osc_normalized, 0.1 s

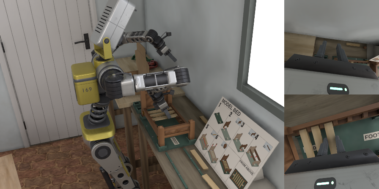R 372 -1 62, 41 -1 -91, -2 -100 0, 25. L 501 229 316, 64 -6 -77, -9 -100 0, 33. Base. Camera -134 -1393 933, 22 87 -44, 96 -28 -6

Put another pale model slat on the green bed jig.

[0.001, 0.002, 0.000, 0.002, -0.005, 0.003, 0.37, 0.000, 0.000, 0.000, 0.000, 0.000, 0.000, 0.40, 0.000, 0.000, 0.000]
